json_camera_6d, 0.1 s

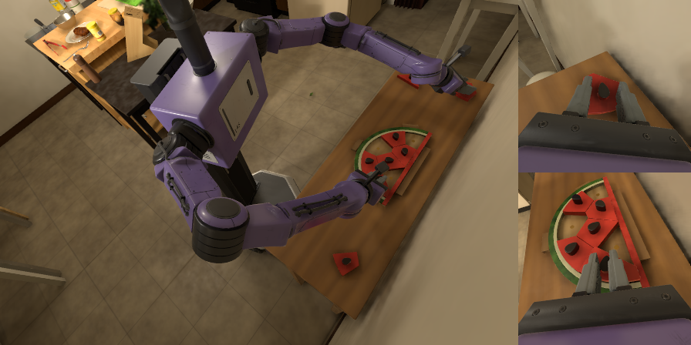R 358 16 761, 69 -24 68, 68 55 -49, 17. L 718 -301 877, 92 9 38, 14 84 -53, 39. Base. Camera 773, -21 -50 -84
{"right": {"position": [0.358, 0.016, 0.761], "rotation": [0.252, -0.801, -0.543, 0.679, 0.546, -0.491], "gripper": 0.017}, "left": {"position": [0.718, -0.301, 0.877], "rotation": [0.366, -0.539, -0.759, 0.140, 0.838, -0.528], "gripper": 0.039}, "base": [0.000, 0.000, 0.000]}

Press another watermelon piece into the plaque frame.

{"right": {"position": [0.359, 0.019, 0.766], "rotation": [0.252, -0.801, -0.543, 0.678, 0.546, -0.492], "gripper": 0.000}, "left": {"position": [0.718, -0.302, 0.877], "rotation": [0.366, -0.539, -0.759, 0.141, 0.838, -0.528], "gripper": 0.001}, "base": [0.000, 0.000, 0.000]}
